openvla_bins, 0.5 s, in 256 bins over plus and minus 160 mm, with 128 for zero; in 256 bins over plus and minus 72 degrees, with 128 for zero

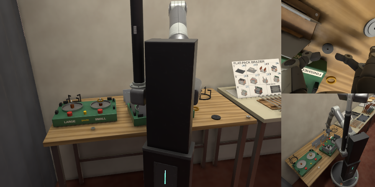R 259 18 1622, 3 93 36, 84 -21 50, 41, tips 0 -34 158, 30 125 156, 0 31 160, -30 124 157. Base. Camera 656, -3 -93 -36

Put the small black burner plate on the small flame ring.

128 136 131 128 128 128 69 128 128 128 128 128 128 128 128 128 128 128 128 128 128 128
